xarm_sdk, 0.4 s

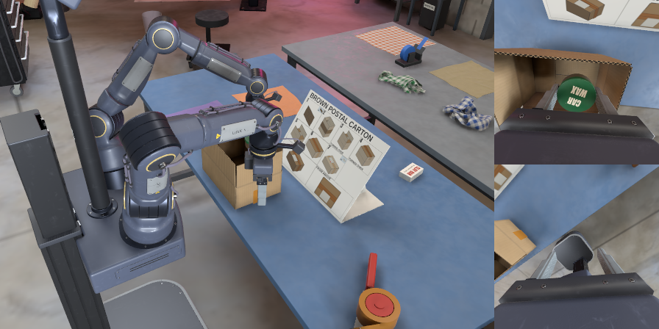R 329 -314 303, 0 0 -100, -53 -85 0, 80. L 511 18 195, 0 1 -100, -1 -100 -1, 67. Base. Camera -169 -1072 1083, 41 68 -61, 86 -51 1
right.set_servo_cartesian([328.9, -314.3, 302.6, -179.8, -0.2, -32.2])
right.set_gripper_position(616)
left.set_servo_cartesian([511.5, 18.2, 195.3, -179.7, 0.2, -0.8])
left.set_gripper_position(516)
base.move(0.0, 0.0, 0.0)

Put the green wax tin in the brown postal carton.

right.set_servo_cartesian([328.8, -314.1, 302.7, -179.7, -0.2, -32.2])
left.set_servo_cartesian([511.2, 8.8, 123.3, -179.9, 0.1, -0.9])
left.set_gripper_position(483)
base.move(0.1, 0.0, 0.0)
